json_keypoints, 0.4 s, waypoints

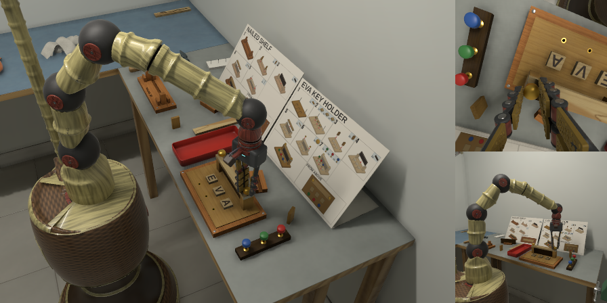R 463 -335 117, 0 0 -100, -39 92 0, 24. Base. Camera 44 -1112 1073, 30 67 -68, 91 -42 0
{"arm": {"points": [463.4, -335.0, 237.4, 471.8, -354.9, 117.4, 454.7, -314.4, 117.5]}, "base": [0.0, 0.0, 0.000]}

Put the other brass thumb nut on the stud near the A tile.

{"arm": {"points": [464.7, -336.9, 236.4, 459.8, -345.0, 116.3, 468.9, -327.1, 116.4]}, "base": [-0.4, 0.1, 0.000]}
